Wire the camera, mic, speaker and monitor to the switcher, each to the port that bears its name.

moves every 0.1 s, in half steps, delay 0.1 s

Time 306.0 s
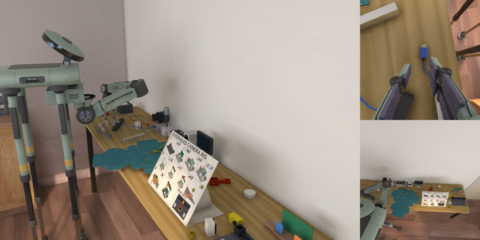C518 R376678779511593466404500471034e435606739

hold
hold
hold
hold
R501510491500500500496
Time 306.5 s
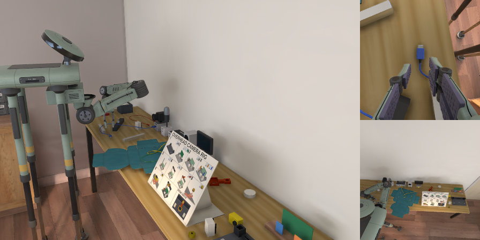C518 R375680778510593466404500472034e435607739

R504520482500502500500
R507532476
R506540475500504500500
R502540482
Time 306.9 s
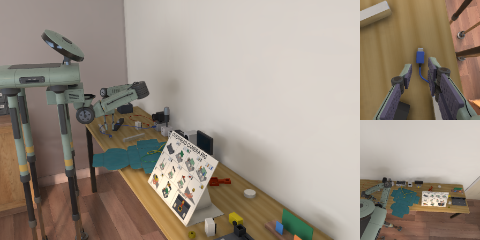C518 R376684775509593465404500473030e437609737

R502534489
R501524496
R501516497
R500508500
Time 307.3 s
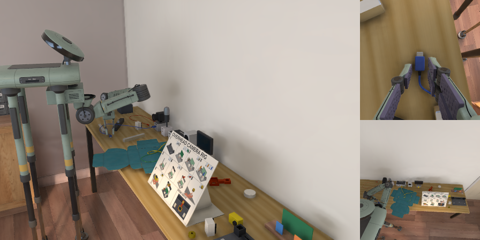C518 R377691772509593465403500474030e438613737

R500504500
hold
hold
R500500500500500500470
hold
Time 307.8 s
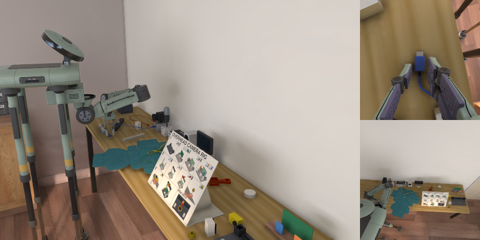C518 R377692772509593465403500474030e438613737

hold
hold
hold
hold
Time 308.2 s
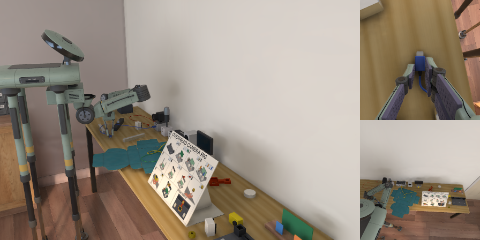C518 R376692772509593465403500474019e438613737

hold
hold
hold
hold
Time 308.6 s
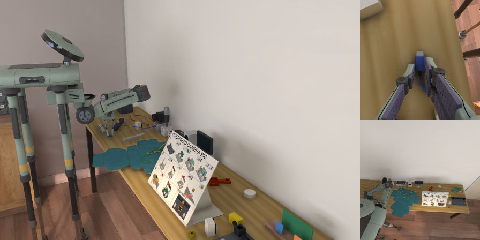C518 R376692772509593465403500474018e438613737

hold
hold
R501482502e496484495
R501460504e494472489
R508438504
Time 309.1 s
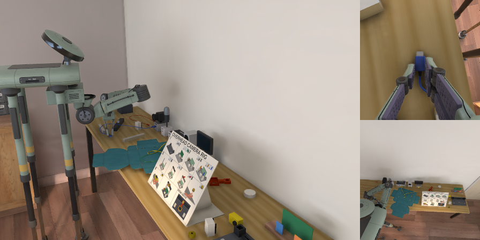C518 R377691772509593465403500474018e438612737

R517424505
R535414496500492500500
R552412484497480499500
R567416472497472499500e501480425
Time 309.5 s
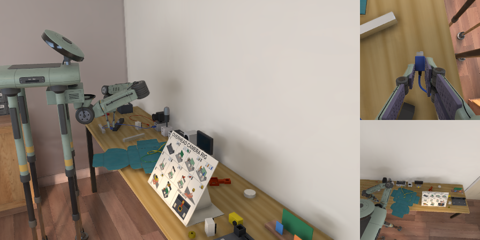C518 R380676773510594466404500472018e438606730

R573424466497466499500e502490421
R572436464497462499500e503502425
R570442463497460497500e496492423
R566450464498462494500e487482420
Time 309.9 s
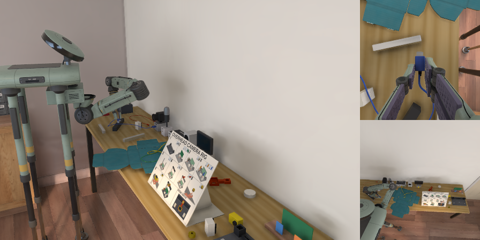C518 R395659766518593469413500450018e438604713

R563452463500462494500e478476414
R562456465500462494500e471474411
R560458466501462491500e465474413
R557462469501462491500e468488420
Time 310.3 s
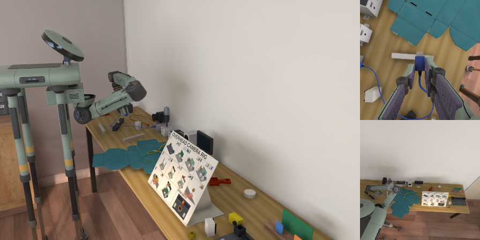C518 R409649759529593476431503428018e434599695

R557462469499462492500e466492421
R560464470497464492500e458490422
R562464472495462493500e461500427
R562468472496462495500e463510432
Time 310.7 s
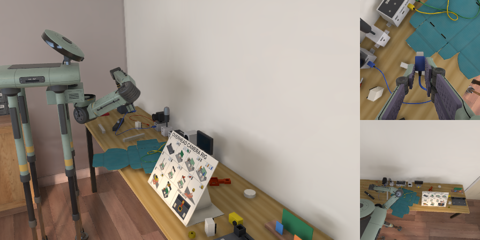C518 R421641752539591485453506412018e427597677

R565472473496462495500e466518434
R568482472494462496500e464518434
R570496471495460498500e470532440
R567518468496462499500e475546441
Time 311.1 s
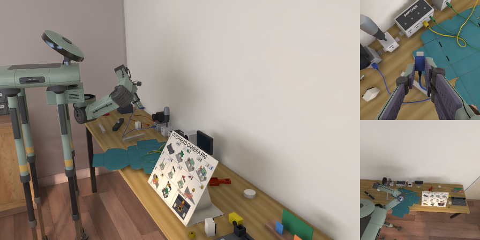C518 R435635746545589494479504402018e420600663

R563538467496462499500e469546441
R555556470496462499500e472556444
R547568471496462499500e480576450
R542582470496462501500e481590454
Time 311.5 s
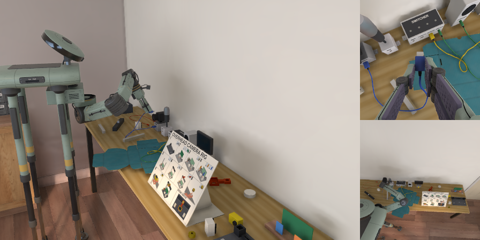C518 R449642740545589504507501400018e414611650

R541590471499462503500e477596459
R539596473499464503500e474596462
R538598476499468503500e472586469
R536596481499478503500e481570481
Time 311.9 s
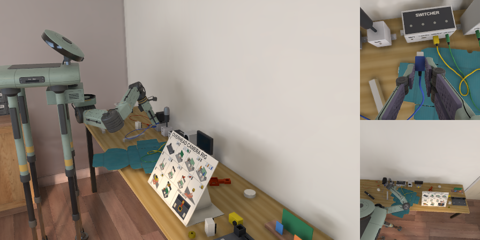C518 R458660733541590515534499406018e409631641

R534588488499488503500
R532578495
R529560503
R526542508
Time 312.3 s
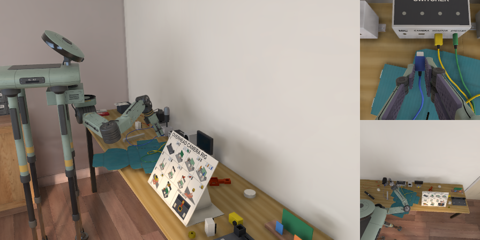C518 R466679731538591518544499410018e407643639

R520524510
R511512507
hold
hold
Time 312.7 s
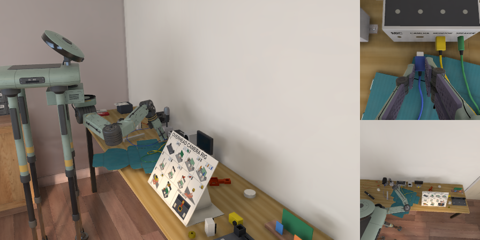C518 R470685732538591518544499410018e409647641

hold
R510500505499498504500
R520502510496498508500
R526502512496500508500
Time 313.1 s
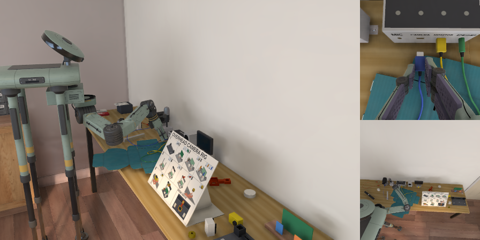C518 R472685733536591518545500411018e410647641

R524502513496500508500
R520500510
R517500507
R513500506
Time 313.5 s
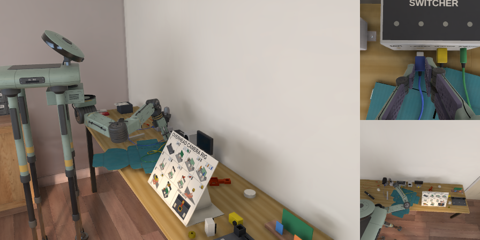C518 R476686735532593516545500411018e416645646

R513500506
R511500507
R511502507
R510502505
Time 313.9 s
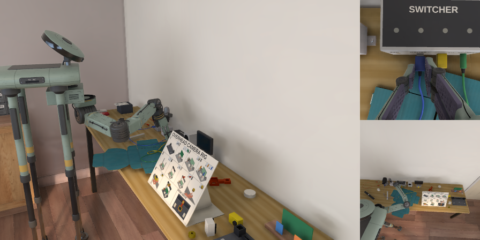C518 R478685736532593516545500411018e417645648

hold
hold
hold
R508502506501500497500e500496500
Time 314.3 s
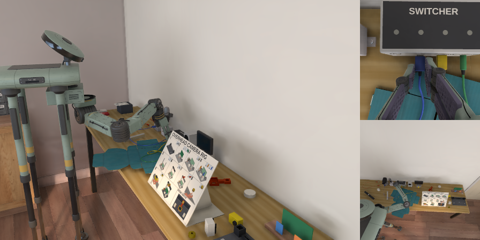C518 R479685736532593516545500411018e418645648

R513502506
R515502507502500495500
R518504509
R520504510
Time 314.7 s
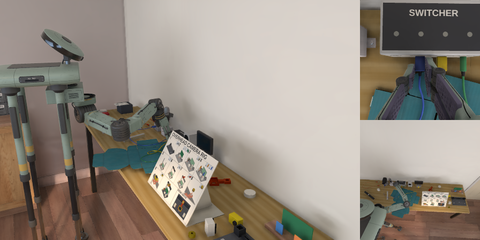C518 R480685737532593516545499411018e418644649

R526504512
R526504512504500492500
hold
hold
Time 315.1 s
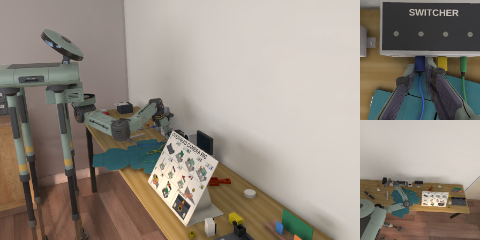C518 R480686737531594515545499411018e419644649

R515502507504500494500
R508502504503500497500
R503500501501500497500
R498500501
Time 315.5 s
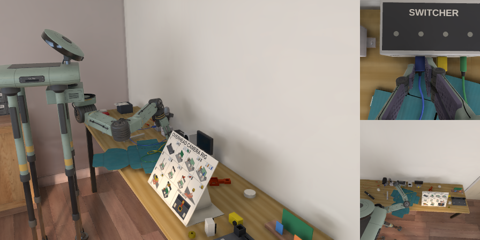C518 R480686737531594515545500411018e418644649

R497500499
hold
hold
R498500501501500502511
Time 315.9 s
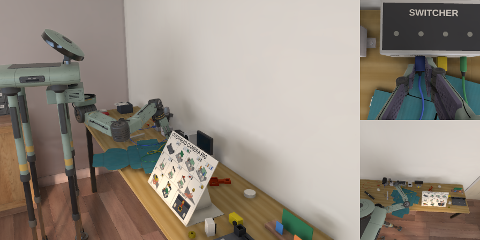C518 R480686737532593516545499411018e418644648

hold
hold
hold
hold
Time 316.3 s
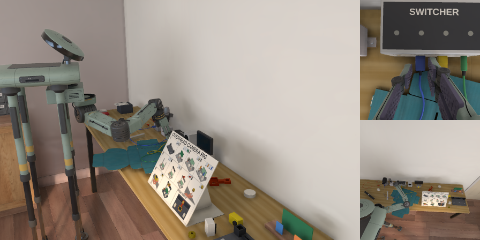C518 R479686737532593516545500411029e418644648

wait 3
R492484496499500498471
R481464494
R466444495500500500500
R452436502e493462492
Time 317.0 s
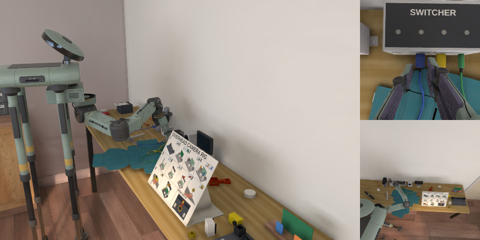C518 R477682736533593516545499411023e417643647

R433440521500506500500e500458500
R417454542502512499500e510460511
R411466561506518498500e524466526
R415474570508524497533e537466538
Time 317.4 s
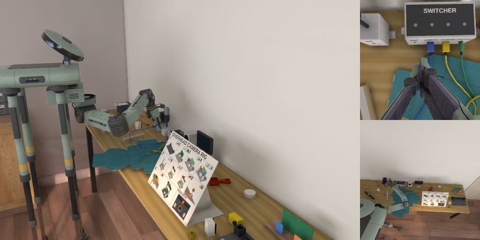C518 R464670740534593515541500409000e417635647

R420482579512530498500e547464555
R429488582514532497500e552460569
R435490587518534498500
R445488585521534499500
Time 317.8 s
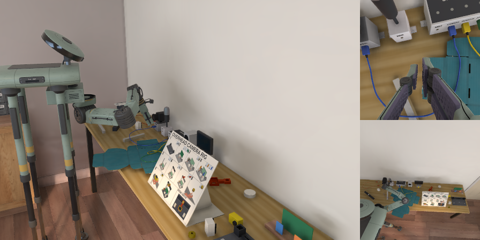C518 R447666756539591515522506403013e426627658

R453490582522532501500
R458492585522532503500
R466494584519534506500e538474595
R469494587519534510500e531476601
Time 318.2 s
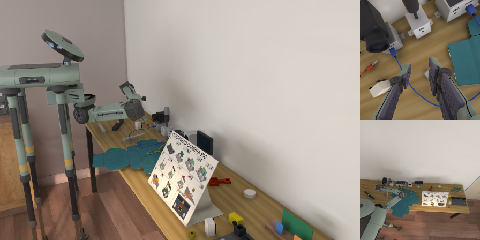C518 R436663773543588518498521402033e436621677

R476496587515534512500e527482601
R478498588514534514500e521488603
R483498591510534516500
R486500592506534517500
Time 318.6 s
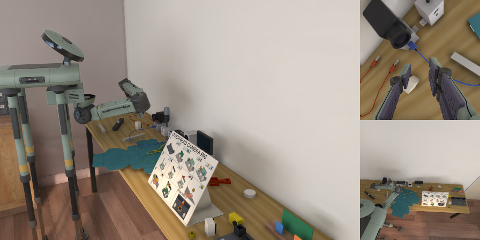C518 R430663792540590517472530409033e442617699

R493504596502534516500
R500508597499534515500
R506512602500534511500e486498611
R512516606502536506500e478500612
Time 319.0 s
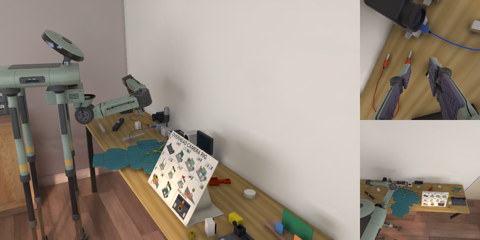C518 R428663812532594509446526420033e442616724

R520520605505534502500e475508602
R528526605506532500500e472516595
R537532599506528498500e469520587
R539536592508524497500e468522579
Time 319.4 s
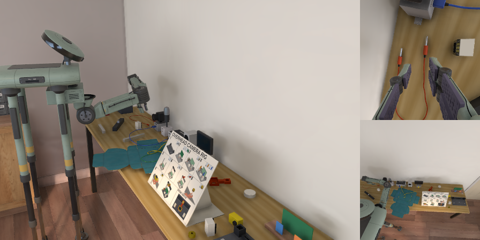C518 R432668835530595502426524437033e436618747

R539540573508516497500
R536540555505508496500
R530538532503504497500
R522534515
